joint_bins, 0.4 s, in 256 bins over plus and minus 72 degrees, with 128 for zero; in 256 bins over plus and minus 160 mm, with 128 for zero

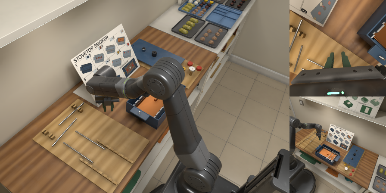R joints 0 39 79 0 62 50, 583 -71 106, -1 -1 -100, -76 -65 1, 24. Torso joints 396. Base. Camera 95 477 1036, 31 -58 -75, -84 -54 7

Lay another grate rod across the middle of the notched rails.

114 138 112 129 134 163 55 128 128 128 128
